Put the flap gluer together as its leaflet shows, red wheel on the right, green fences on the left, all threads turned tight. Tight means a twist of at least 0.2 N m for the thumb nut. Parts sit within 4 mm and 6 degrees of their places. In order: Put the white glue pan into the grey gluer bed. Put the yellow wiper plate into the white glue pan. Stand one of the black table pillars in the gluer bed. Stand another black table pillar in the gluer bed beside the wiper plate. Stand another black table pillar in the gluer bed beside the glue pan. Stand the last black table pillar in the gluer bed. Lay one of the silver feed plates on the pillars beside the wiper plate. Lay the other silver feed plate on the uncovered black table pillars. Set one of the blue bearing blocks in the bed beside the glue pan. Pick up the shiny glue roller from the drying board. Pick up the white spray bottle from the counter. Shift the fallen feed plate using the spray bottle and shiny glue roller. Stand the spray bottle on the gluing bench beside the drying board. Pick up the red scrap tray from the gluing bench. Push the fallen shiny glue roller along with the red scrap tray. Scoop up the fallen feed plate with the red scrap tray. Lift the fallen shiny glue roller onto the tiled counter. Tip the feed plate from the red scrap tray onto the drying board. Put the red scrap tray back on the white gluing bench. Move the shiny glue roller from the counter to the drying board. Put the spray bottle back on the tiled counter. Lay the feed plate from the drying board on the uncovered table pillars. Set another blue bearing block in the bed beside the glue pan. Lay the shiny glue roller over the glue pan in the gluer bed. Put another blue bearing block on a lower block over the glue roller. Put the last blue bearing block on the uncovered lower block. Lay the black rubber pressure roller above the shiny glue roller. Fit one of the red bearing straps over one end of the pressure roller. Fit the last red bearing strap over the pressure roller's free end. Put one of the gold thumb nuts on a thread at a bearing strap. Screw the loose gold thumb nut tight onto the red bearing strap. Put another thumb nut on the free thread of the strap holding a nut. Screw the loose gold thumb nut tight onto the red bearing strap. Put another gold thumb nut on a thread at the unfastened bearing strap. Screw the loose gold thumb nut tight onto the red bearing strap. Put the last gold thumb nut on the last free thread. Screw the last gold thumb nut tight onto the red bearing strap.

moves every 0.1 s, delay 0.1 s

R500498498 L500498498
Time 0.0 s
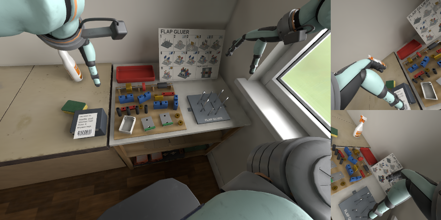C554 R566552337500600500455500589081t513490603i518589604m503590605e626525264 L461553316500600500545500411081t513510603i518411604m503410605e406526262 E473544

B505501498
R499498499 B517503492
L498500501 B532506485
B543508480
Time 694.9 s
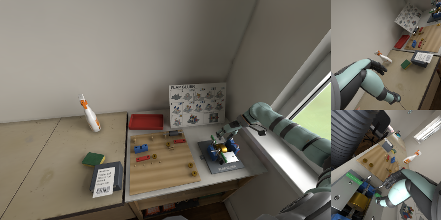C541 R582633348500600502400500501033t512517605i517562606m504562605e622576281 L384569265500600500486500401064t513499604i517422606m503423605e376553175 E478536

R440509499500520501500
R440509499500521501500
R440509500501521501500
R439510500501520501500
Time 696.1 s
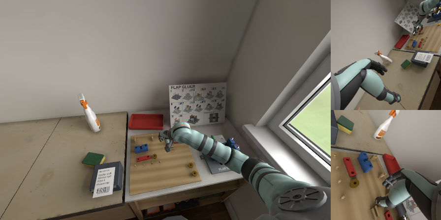C541 R502647348500600500441500580033t512517605i517562606m504563605e581610295 L384569265500600500486500401064t513499604i517422606m503423605e376553175 E478536

R446508499501518500500
R453507499501515500500
R466504499501511500500
R479502499501507500500
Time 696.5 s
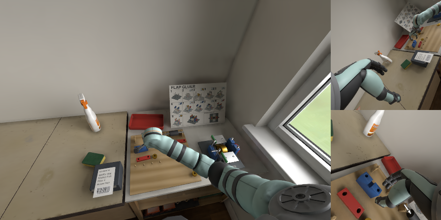C541 R479651348500600500464500593033t512517605i517562606m504563605e554616294 L385569265500600500486500401064t513499604i517422606m503423605e377553175 E478536

R490502499500504500500
R498502499
R501501499
hold
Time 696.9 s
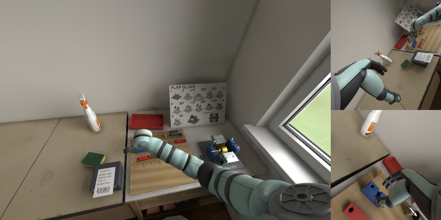C541 R473653348500600500471501596033t512517605i517562606m504563605e547615293 L385569265500600500486500401064t513499604i517422606m503423605e377553175 E478536

R501499500
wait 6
R502498500
hold
hold
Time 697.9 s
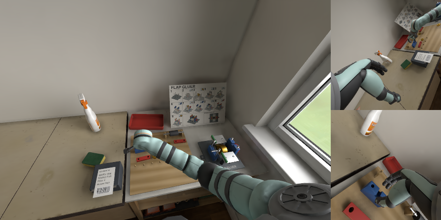C541 R473653348501600500471500596033t512517605i517562606m504563605e547615293 L385569265500600500486500401064t513499604i517422606m503423605e376553175 E478536

R501499499
R501503499
R502511500
R502516500
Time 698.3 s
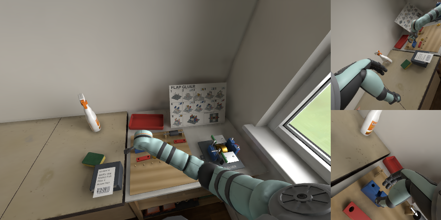C541 R473655348500600500471500596033t512517605i517562606m504563605e547615293 L385569265500600500486500401064t513499604i517422606m503423605e376553175 E478536

R501515500
R501509500t500507500i500493500m500495500
R501503499
Ri500493500m500495500
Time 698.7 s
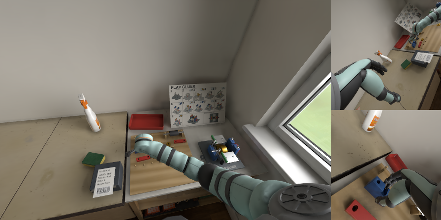C541 R473661348501600500471500596028t513519605i517559606m504560605e547616292 L385569265500600500486500401064t513499604i517422606m503423605e376553175 E478536

Rt500505500i500493500m500495500
R501498500t500504500i500493500m500495500
Rt500504500i500498499m500495500
Rt500500499m500495500
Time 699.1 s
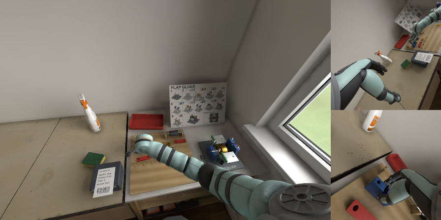C541 R473661348500600500471500596018t512524605i517553606m504554605e547616292 L385569265500600500486500401064t513499604i517422606m503423605e376553175 E478536

Rt500503499i500495499m499500500
Rt501510497i500490498m500498499
Rt502517495i500487497m500497498
Rt502521493i499486495m500495497
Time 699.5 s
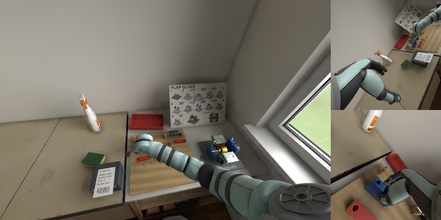C541 R473661348501600500471500596016t512523605i518551606m503553605e547616292 L385569265500600500486500401064t513499604i517422606m503423605e376553175 E478536

Rm500495498
R504495499500498501500e506498504
R508489499500497501500
R518484499500493500500
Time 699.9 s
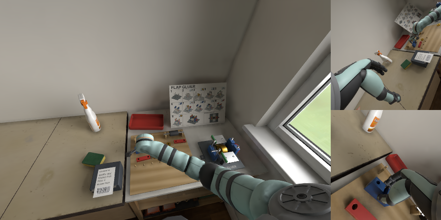C541 R474660348500600500470500595015t512524604i517551606m503553605e549616293 L385569265500600500486500401064t513499604i517422606m503423605e377553175 E478536

R532480498500487500500
R545478497500482500500
R554479497500479500500e565485507
R559480497500477500500
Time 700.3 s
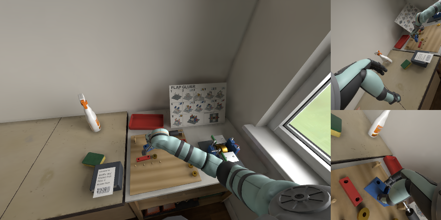C541 R490652347500600500450500586015t512524604i517551606m503553605e565615294 L385569265500600500486500401064t513499604i517422606m503423605e377553175 E478536

R560481497499476500500
R560482497499476500500
R560482496500476500500
R560482496500476500500
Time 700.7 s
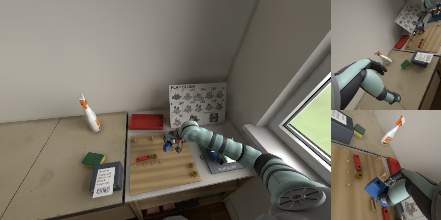C541 R515644346500600500422500563015t512524604i517551606m503553605e594602295 L384569265500600500486500401064t513499604i517422606m503423605e376553175 E478536

R560482497499476500500e543453491
R560482498499476500500e535458488
R560482497499476500500e527464487
R560482497500476500500e521472486
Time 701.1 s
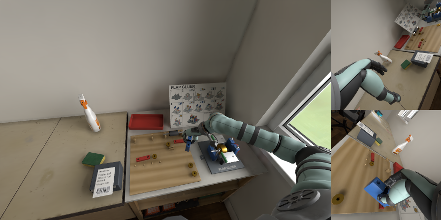C541 R541637344500600500405500531015t512524604i517551606m503553605e614582290 L384569265500600500486500401064t513499604i517422606m503423605e376553175 E478536

R560482497500476500500
R557484497500477500500
R551487498500479499500
R540492498500484499500
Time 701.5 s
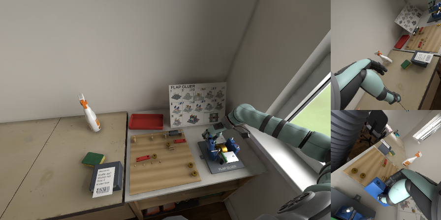C541 R566630343499600501400499496015t512524604i517551606m503553605e622571284 L384569265500600500486500401064t513499604i517422606m503423605e376553175 E478536

R527496498499489500500
R516499498499494500500
R506499499500498499500
hold
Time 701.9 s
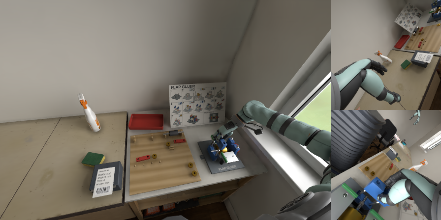C541 R576630342499600500402499482015t512524604i517551606m503553605e623569283 L384569265500600500486500401064t513499604i517422606m503423605e376553175 E478536

R500498499
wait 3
R499498499
hold
hold
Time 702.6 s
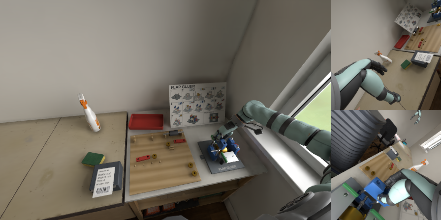C541 R576630342500600500402500482015t512524604i517551606m503553605e623569283 L384569265500600500486500401064t513499604i517422606m503423605e376553175 E478536

hold
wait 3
R500499500499501501500
R499500500498503502500
R499501500
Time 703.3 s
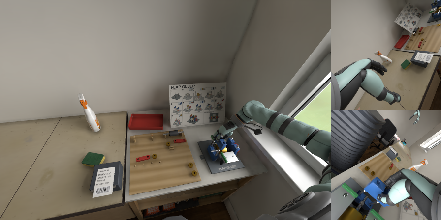C541 R576630342499600499401499483015t512524604i517551606m503553605e623569284 L384569265500600500486500401064t513499604i517422606m503423605e376553175 E478536

R500501500499502501500
R500502499
R499503499
R500503499
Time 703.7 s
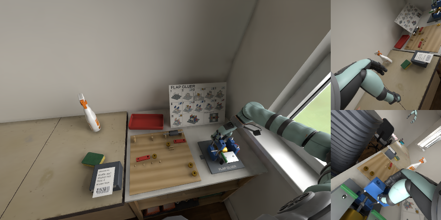C541 R576632342497600497401497486015t512524604i517551606m503553605e622571284 L384569265500600500486500401064t513499604i517422606m503423605e376553175 E478536

R500503499
R500503499
R500503499
R500502499
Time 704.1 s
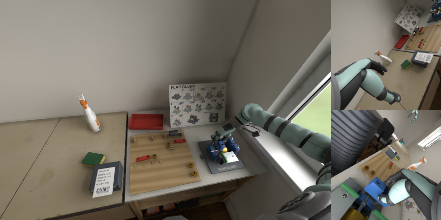C541 R576634343497600497401497486015t512524604i517551606m503553605e622572284 L384569265500600500486500401064t513499604i517422606m503423605e376553175 E478536

hold
hold
hold
R501504499
R501512499
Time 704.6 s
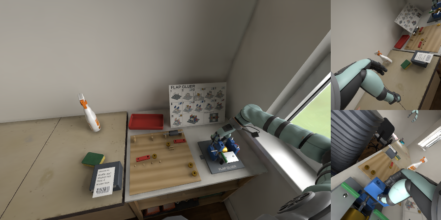C541 R576635343498600497401497486015t512524604i517551606m503553605e621573284 L384569265500600500486500401064t513499604i517422606m503423605e376553175 E478536

R500517499
R500519499
R500518499
R500515499
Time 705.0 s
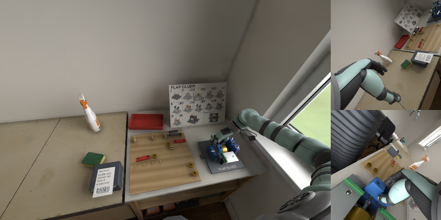C541 R576642343497600497401497486015t512525604i517551606m503553605e620578284 L384569265500600500486500401064t513499604i517422606m503423605e376553175 E478536

R500510499
R500506499
Rt504519494
hold
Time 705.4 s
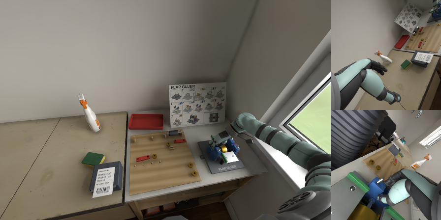C541 R576648343497600497401497486015t512525604i517551606m503553605e618582284 L384569265500600500486500401064t513499604i517422606m503423605e376553175 E478536

hold
R500499499t502514496i500489496m500496498
Rt500505499i500496499m500499499
Rt499500500i500501500m500501500
